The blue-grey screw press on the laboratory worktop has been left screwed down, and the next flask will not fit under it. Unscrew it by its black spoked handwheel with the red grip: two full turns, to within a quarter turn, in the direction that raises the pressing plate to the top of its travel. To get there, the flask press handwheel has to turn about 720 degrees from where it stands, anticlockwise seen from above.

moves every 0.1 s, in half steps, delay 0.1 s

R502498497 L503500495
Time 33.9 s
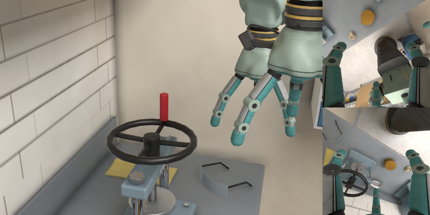C523 R548584433500600500470500405142t500418647i571541647m429541647e612553446 L548564377500600500530500595142t500582647i571459647m429459647e583540326

R502494497 L503496495e497500505
R502482497e493488496 L503484495e497490505
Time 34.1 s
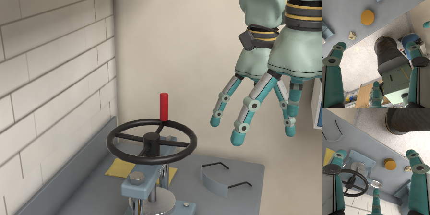C523 R548584434500600500470500405142t500418647i571541647m429541647e612553446 L548564377500600500530500595142t500582647i571459647m429459647e583540326

R502466497e493470496 L505468496e495474504
R503448495e494456494 L505450496e498462511
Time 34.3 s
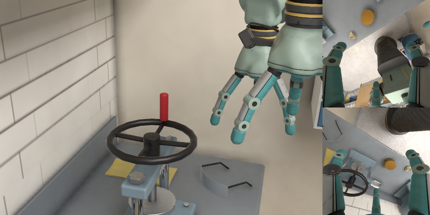C523 R548581434500600500470500405142t500418647i571541647m429541647e612550446 L548562377500600500530500595142t500582647i571459647m429459647e583538326

R505436496e494446490 L503438495e506456522
R505436496e493446489 L502438497e507456525
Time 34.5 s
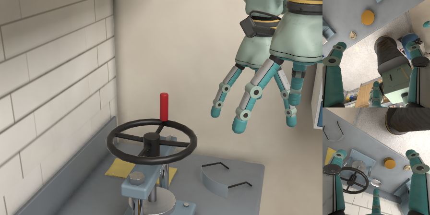C523 R549576433500600500470500405142t500418647i571541647m429541647e612545445 L548556376500600500530500595142t500582647i571459647m429459647e583533327

R501444498e493448492 L502444497e501456514
R501448498e492450493 L502448497e496456507
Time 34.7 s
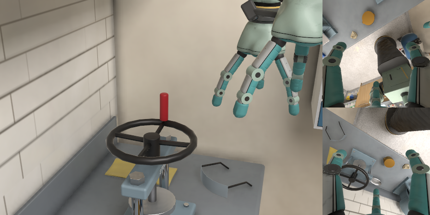C523 R549571433500600500470500405142t500418647i571541647m429541647e612540445 L548551377500600500530500595142t500582647i571459647m429459647e584529329

R500450496e493452496 L503450495e495454501
R503448495e494454499 L503450495e494454503
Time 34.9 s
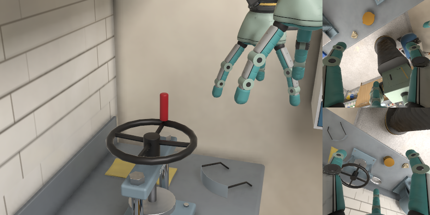C523 R548566434500600500470500405142t500418647i571541647m429541647e612535444 L548546377500600500530500595142t500582647i571459647m429459647e584524329

R503448495e494454499 L503450495e495454504
R504446498e493452496 L503448495e497454505
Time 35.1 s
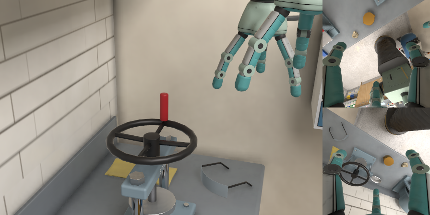C523 R548562433500600500470500405142t500418647i571541647m429541647e612531445 L548541377500600500530500595142t500582647i571459647m429459647e584520328

R502452497e493454500 L505454496e492452498
R502464497e493464508 L505466496e484456484
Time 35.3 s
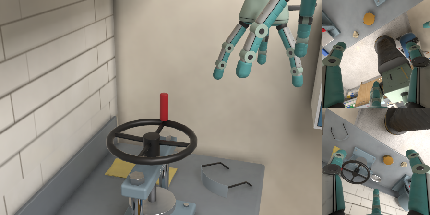C523 R549557433500600500470500405142t500418647i571541647m429541647e612526445 L548537377500600500530500595142t500582647i571459647m429459647e584515328

L503484495
R502494497
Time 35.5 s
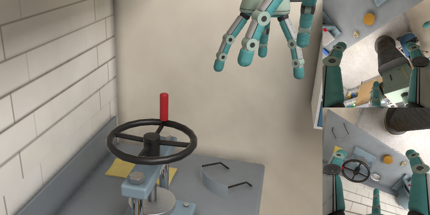C523 R549555433500600500470500405142t500418647i571541647m429541647e612524446 L548535377500600500530500595142t500582647i571459647m429459647e583511326

hold
hold
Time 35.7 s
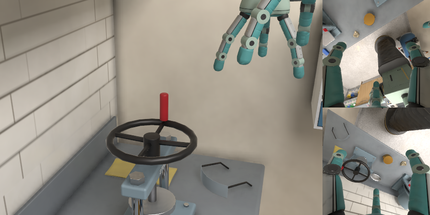C523 R548555433500600500470500405142t500418647i571541647m429541647e612524446 L548535377500600500530500595142t500582647i571459647m429459647e582511326

hold
hold
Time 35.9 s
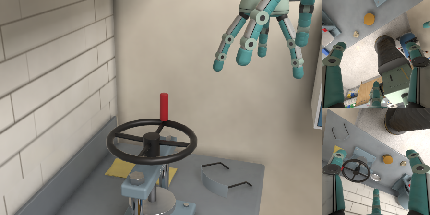C523 R548555434500600500470500405142t500418647i571541647m429541647e612524446 L548535377500600500530500595142t500582647i571459647m429459647e582511326

R494500506508494502500t500505500i496498500m504498500
R483506518516488505500t500512500i490494500m510494500
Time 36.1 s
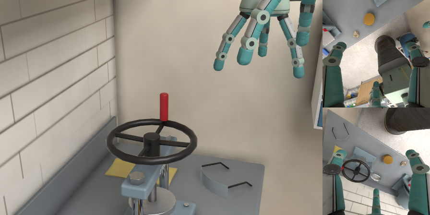C523 R548555434500600501471501404142t500419647i570540647m430540647e612524446 L548535377500600500530500595142t500582647i571459647m429459647e583511326

R468512535525482505500t500511500i490494500m510494500
R458518545531476506500t500509499i491495499m509495499
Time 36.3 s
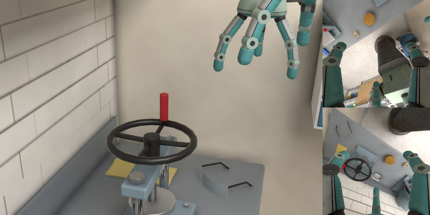C523 R546556437498600508476507403126t500429647i562536647m438536647e611524445 L548535377500600500530500595142t500582647i571459647m429459647e582511326

R452520551534474508500t500506500i491495500m509495500
R450520554534472508500t500505500i490494500m510494500
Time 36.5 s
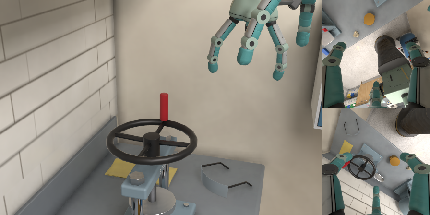C523 R541558442495598518483517403116t500433647i557533647m443533647e609525444 L548535377500600500530500595142t500582647i571459647m429459647e582511326

R451522557534474508500t500506500i490494500m510494500
R450522559534474508500t500507500i490494500m510494500
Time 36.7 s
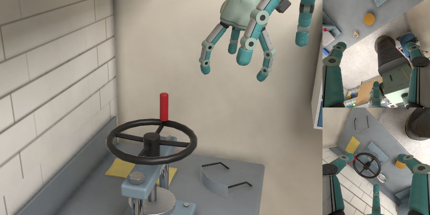C523 R536561448491596527491526404104t500436647i550529647m450529647e608526444 L548535377500600500530500595142t500582647i571459647m429459647e583511326

R450522559536474509500t500508500i490494500m510494500
R447522560536472509500t500508500i490494500m510494500
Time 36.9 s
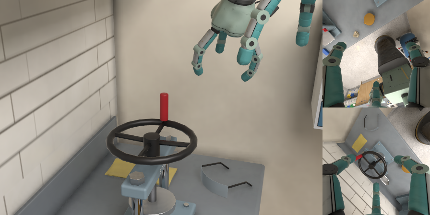C523 R531563454486592536498537407091t500441647i544526647m456526647e606528445 L548535377500600500530500595142t500582647i571459647m429459647e583511326

R447522560536472509500t500508500i490494500m510494500
R447522560534472508500t500508500i489494500m511494500
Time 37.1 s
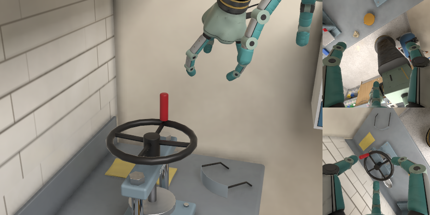C523 R526565460480587545505547412079t500446647i539522647m461522647e605530446 L548535377500600500530500595142t500582647i571459647m429459647e583511326

R449524561534474508500t500509500i489494500m511494500
R449524561534474508500t500511500i489494500m511494500
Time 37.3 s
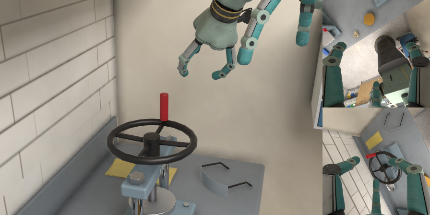C523 R521567466474582552511556418065t500452647i532518647m468518647e604533448 L548535377500600500530500595142t500582647i571459647m429459647e583511326

R450524559536474509500t500512500i489494500m511494500
R451524557536472509500t500512500i489494500m511494500
